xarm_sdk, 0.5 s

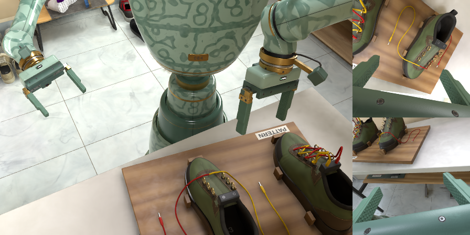R 290 -373 127, 66 64 -39, 68 -73 -5, 110. L 499 105 271, 31 -9 -95, 50 -83 25, 110. Base. Camera 1004 -91 862, -66 2 -75, 3 100 1
right.set_servo_cartesian([290.0, -373.0, 126.5, -172.9, -67.1, 36.6])
right.set_gripper_position(850)
left.set_servo_cartesian([499.2, 104.7, 270.8, 165.3, -12.3, 34.5])
left.set_gripper_position(850)
base.move(0.0, 0.0, 0.0)

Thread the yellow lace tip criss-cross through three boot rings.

right.set_servo_cartesian([290.0, -373.1, 79.0, -172.8, -67.1, 36.5])
left.set_servo_cartesian([498.2, 105.4, 223.5, 165.4, -12.2, 34.4])
